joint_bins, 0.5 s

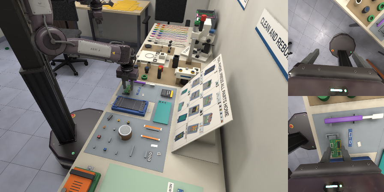R joints -4 21 -20 80 -41 -62 2, 354 -204 37, 0 0 -100, 85 -53 0, 33. L joints -32 12 -18 130 1 -97 21, 268 149 236, 0 0 -100, 0 -100 0, 110. Torso joints 945. Base. Camera 200 -932 652, 24 70 -68, 95 -30 2

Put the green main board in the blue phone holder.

128 149 167 116 92 148 120 71 128 128 128 128 128 128 128 255 128 128 128 128
